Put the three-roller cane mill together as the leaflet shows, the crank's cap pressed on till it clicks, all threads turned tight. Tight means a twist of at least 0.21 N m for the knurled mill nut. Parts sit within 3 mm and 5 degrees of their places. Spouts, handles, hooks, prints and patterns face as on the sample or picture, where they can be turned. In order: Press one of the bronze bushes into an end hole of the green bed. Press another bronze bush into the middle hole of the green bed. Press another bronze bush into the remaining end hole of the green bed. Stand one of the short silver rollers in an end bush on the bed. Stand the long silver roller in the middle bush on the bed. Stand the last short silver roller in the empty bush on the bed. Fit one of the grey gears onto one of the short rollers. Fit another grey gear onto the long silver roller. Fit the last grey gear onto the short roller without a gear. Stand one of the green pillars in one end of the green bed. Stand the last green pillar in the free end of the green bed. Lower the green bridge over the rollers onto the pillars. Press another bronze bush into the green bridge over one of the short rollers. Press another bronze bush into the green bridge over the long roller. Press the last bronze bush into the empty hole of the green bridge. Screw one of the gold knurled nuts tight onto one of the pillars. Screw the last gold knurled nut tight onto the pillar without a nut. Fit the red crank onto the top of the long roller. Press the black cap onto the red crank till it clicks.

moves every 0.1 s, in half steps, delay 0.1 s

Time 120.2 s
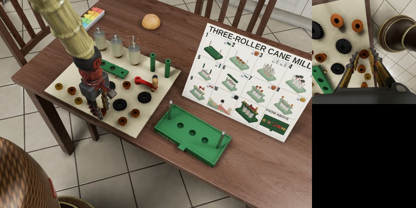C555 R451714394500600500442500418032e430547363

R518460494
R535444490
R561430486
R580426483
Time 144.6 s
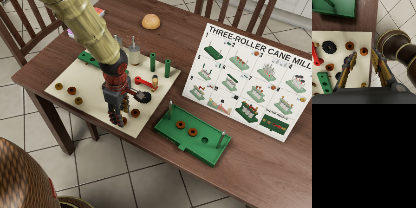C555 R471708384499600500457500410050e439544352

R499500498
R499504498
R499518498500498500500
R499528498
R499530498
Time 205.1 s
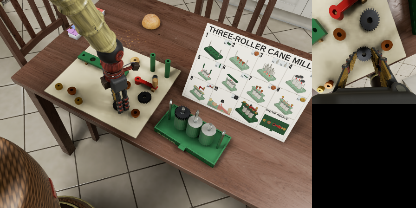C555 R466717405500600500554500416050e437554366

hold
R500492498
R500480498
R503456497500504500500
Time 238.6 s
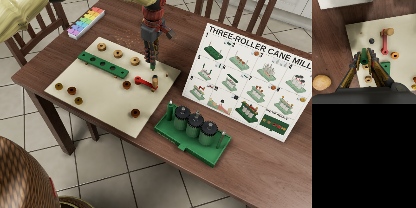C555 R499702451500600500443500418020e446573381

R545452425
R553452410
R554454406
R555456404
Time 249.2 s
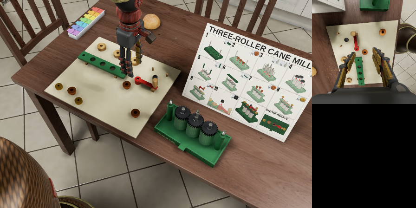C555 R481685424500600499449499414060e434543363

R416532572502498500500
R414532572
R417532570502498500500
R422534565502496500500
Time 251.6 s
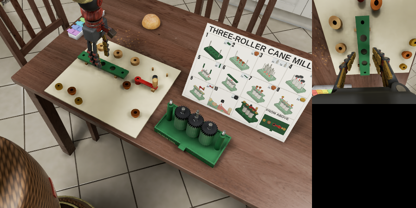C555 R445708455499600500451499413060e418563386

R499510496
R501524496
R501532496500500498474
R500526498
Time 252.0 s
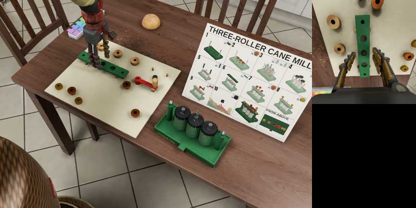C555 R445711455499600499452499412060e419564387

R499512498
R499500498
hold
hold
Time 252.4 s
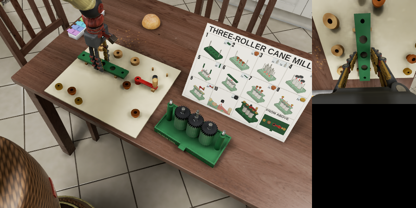C555 R445715455500600499452499412047e419567389

hold
hold
R499490498
R501480496
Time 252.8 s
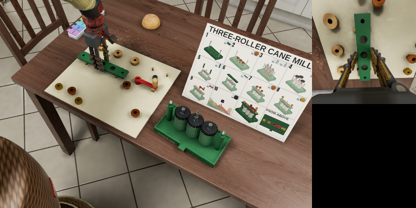C555 R445715455500600500452500412044e419567389

R509454490
R521428481
R541408461
R559410443500502500500
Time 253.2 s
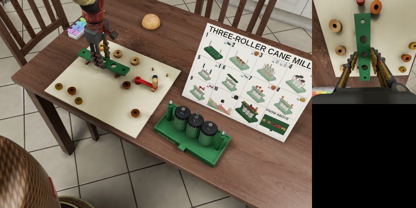C555 R447706453500600500452500412043e419562385

R573420431500504502500
R577434428
R580442427498504500500
R582446426
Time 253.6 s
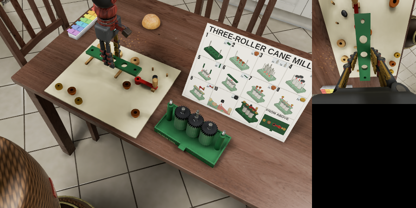C555 R462693440499600500451500413043e425550374

R581448421499504498500
R583450422
R584452420500504500500
R586454420
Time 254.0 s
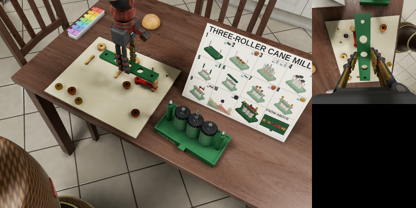C555 R478684424500600500449500414043e431543363

R586458420500504500500
R585458422
R586458420499504498500
R586460420
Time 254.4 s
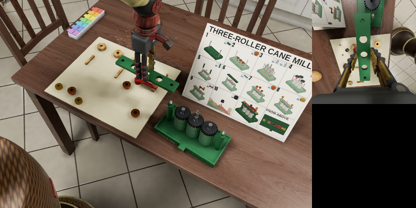C555 R495677409499600500447500415043e438539353

R588464421499504498500
R588466419
R586470418500504498500
R586474418
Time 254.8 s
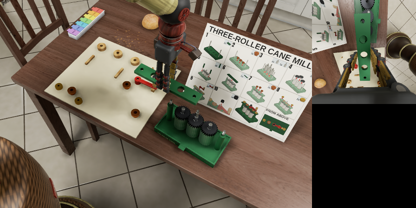C555 R513671393499600500445499416043e444537344

R580480425500504500500
R573488431
R559498445
R544506455499502498500
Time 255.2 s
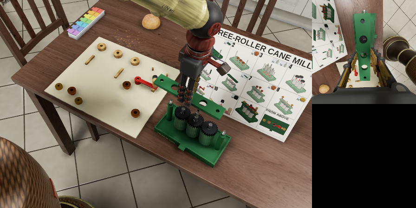C555 R529669379499600500443499418043e452539337

R530508470
R519512480
R511514488
R506514491
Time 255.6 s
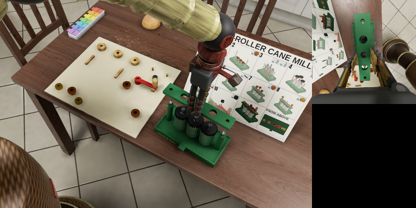C555 R535672373500600499443499418043e457542335

R501508496
R499502498
hold
hold
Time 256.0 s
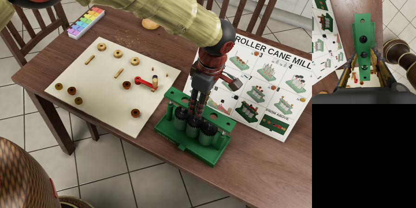C555 R536676373500600499443499418043e458544335

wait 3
R499496498
R497502497
R497516497
R497526497
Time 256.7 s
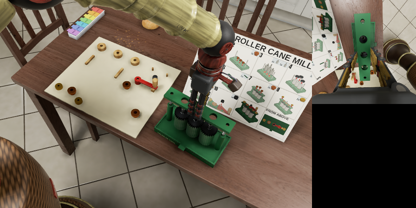C555 R536677373500600499443499418043e459544335

R499526498502502500500
R499516498
R499508498
R499504498
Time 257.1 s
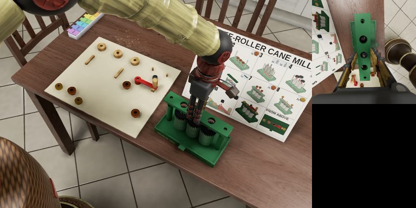C555 R535683373499600500442500419043e461547336

R499508498
R500510498
R499510498
R500506498
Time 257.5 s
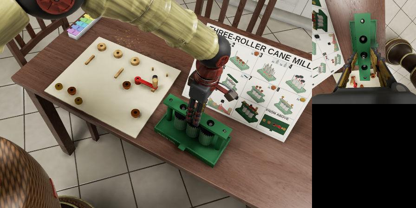C555 R535687373499600500442500419043e462549337

R499506498
R499510498
R499508498
R499502498
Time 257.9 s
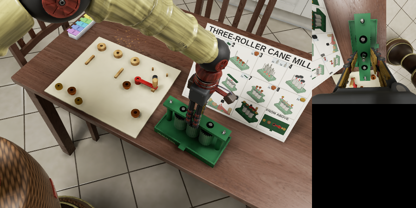C555 R535690373499600500442500419043e463551337

hold
R499496498500500500500
hold
hold
R499498498500500500513
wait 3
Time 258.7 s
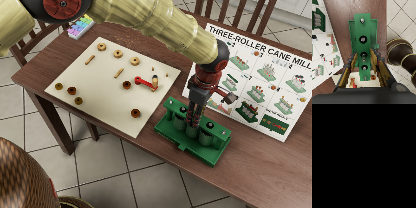C555 R535690373500600500442499418043e463552337

hold
hold
hold
hold
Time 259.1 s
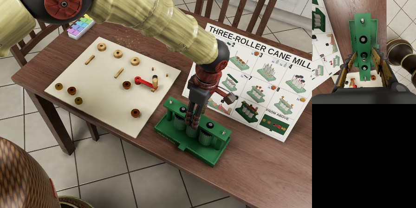C555 R535690373499600500442499418056e463552338

R499490498
R497480497
R489460501
R476444506
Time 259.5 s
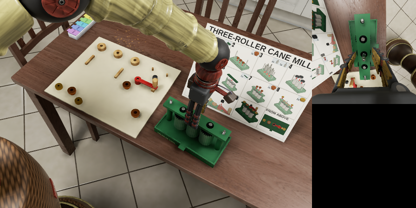C555 R535688373499600500442499418057e463551337

R451440517
R423450526500500500494
R401468535
R391482541
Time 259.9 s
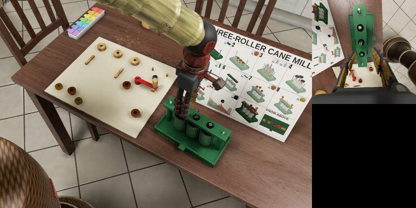C555 R524678377500600500442500418057e454542337

R387496542
R389506543
R394522538
R403538536
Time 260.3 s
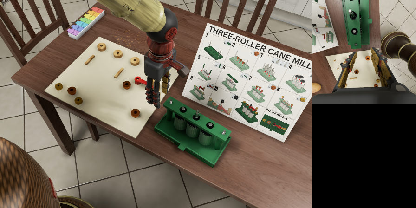C555 R504678385501600499442500418051e442535340

R417554527
R435564523
R453572515
R467576510
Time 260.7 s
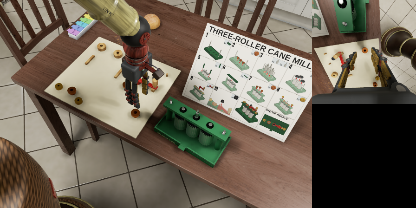C555 R486690392500600499442499418050e437537347

R480572505
R487564501
R494548499
R497532497
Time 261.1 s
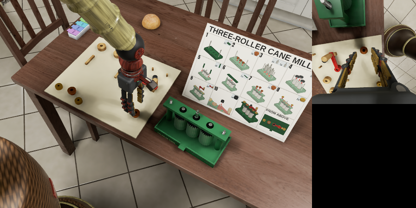C555 R482705393500600499442499418050e441546353

R498514500
R499506498
hold
hold
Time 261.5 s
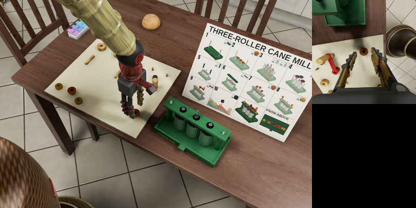C555 R482708393500600499442499418051e442549355

hold
R499504498
R498512500502498500500
R498526500
R500534500500498500474
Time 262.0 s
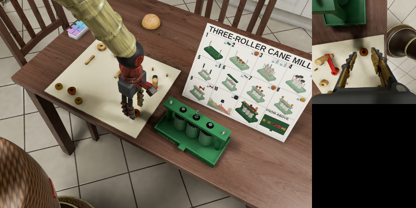C555 R482710394500600500443500418050e443550355

R499530498
R500514500
hold
hold
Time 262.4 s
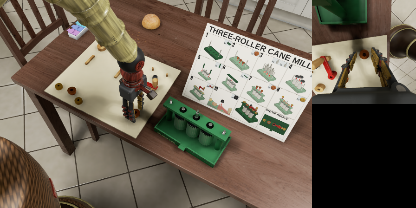C555 R482716394500600500443499418050e445554358

R499496496
hold
hold
hold
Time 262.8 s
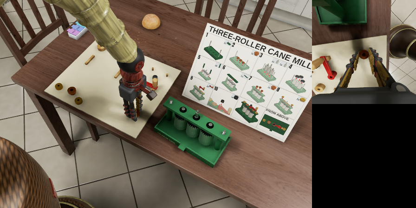C555 R482715394500600500443500418032e445554357

R499492498
R499482498
R500458498500500500493
R505434497500500500504
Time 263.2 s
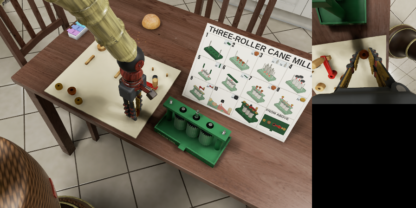C555 R482714393500600500443499418031e445554357

R514406495
R523394489
R541392485
R556400481
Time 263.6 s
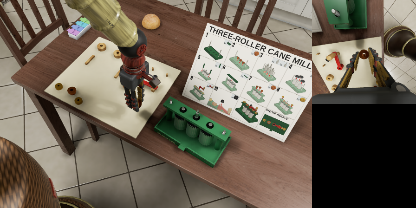C555 R486696393500600500443500418031e440543351

R572414475
R585424472500502500500
R594440468
R597454466
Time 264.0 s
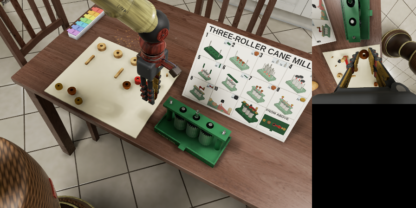C555 R501680388499600500443499418031e441536343

R590470469
R577482474
R559494479
R544504482
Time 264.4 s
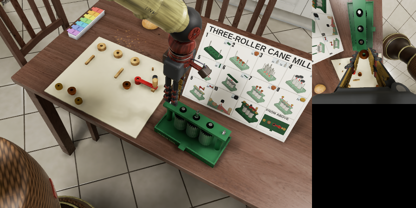C555 R518675383499600500443499418031e448538339

R530514487
R521518491
R510520494
R505518497
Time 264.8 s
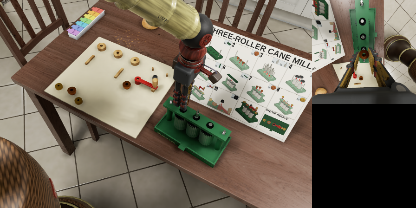C555 R524678381499600500443499418031e453542339

R500512498
hold
hold
R499496498
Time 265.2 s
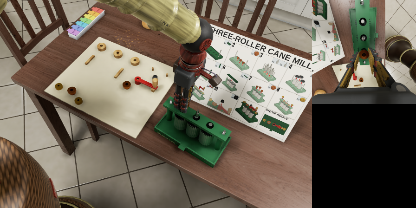C555 R525681381499600500443500418031e455544340

hold
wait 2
R499500496
R499504496
R499510496
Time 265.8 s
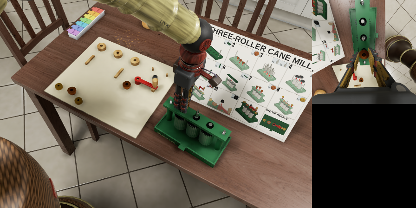C555 R525681381499600500443500418031e455544340

R499510498
R499510498
R499510498
R499510498
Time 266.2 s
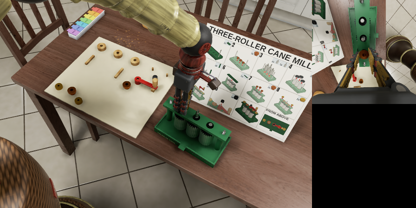C555 R525684380499600500443499418031e456545340

R499508498
R499506498
hold
hold
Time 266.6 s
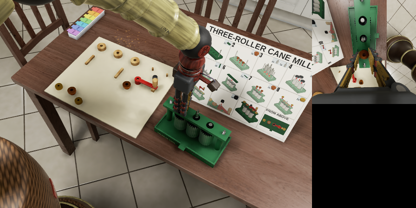C555 R525686380500600500443500418031e456547341

R499502496
hold
hold
hold
R499500498500500500510
R499498498
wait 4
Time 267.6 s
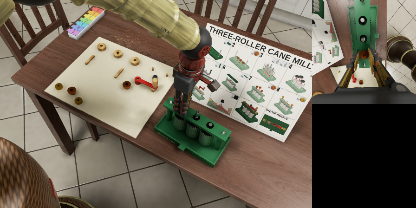C555 R525686380499600500443500418032e456547341

hold
hold
R499492498
R499488498
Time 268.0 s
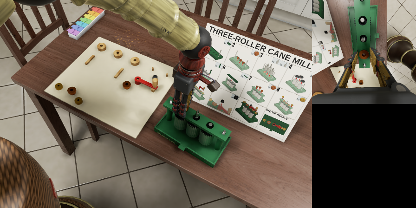C555 R525686380499600500443500418041e456547341

R499480498
R499476496500500500476
R501478496
hold
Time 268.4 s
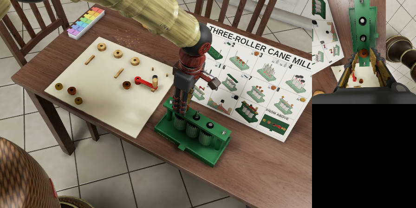C555 R525683380499600500443499418041e455545340

R499494498
hold
R498498500
R499502498
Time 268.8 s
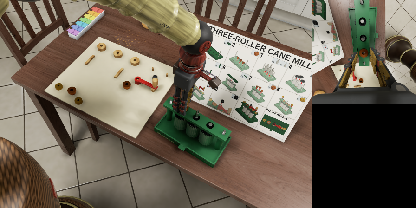C555 R525682380499600500443499418041e455545340

R500510498
R500514498
R499518498
R497522495
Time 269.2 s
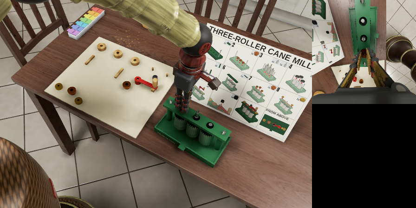C555 R525684381500600500443500418017e456546340

R497528495
R497528495
R497528495
R497530495
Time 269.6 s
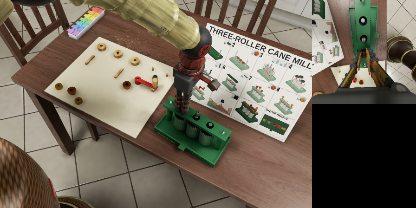C555 R525686381500600500443500418017e457547341

hold
hold
R497522495
R497514495
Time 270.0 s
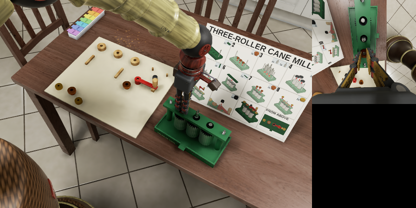C555 R525686381499600499443499418017e457548341

R497506495
R497500495
R497492495
R495484497
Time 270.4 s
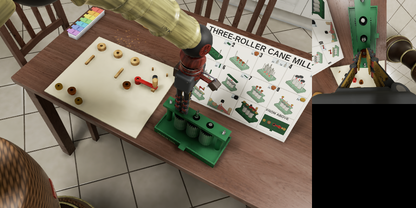C555 R525686381499600499443499418017e457547341

R487466501
R479452511500498498500
R462454530500496498500
R440472549500494500500
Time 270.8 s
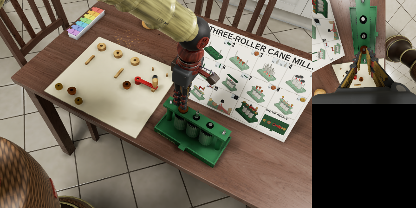C555 R523679382500600500443500418017e453543340

R424494566500492502500
R418508573500492502533
R414520574500492502500
R414526574502492500500
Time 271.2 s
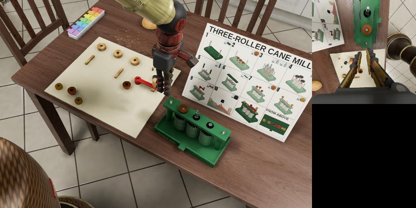C555 R510678394500600499447499415017e446540346

R414530572502492500500
R417534570502492500500
R419538571502492500500
R421544569502494500500
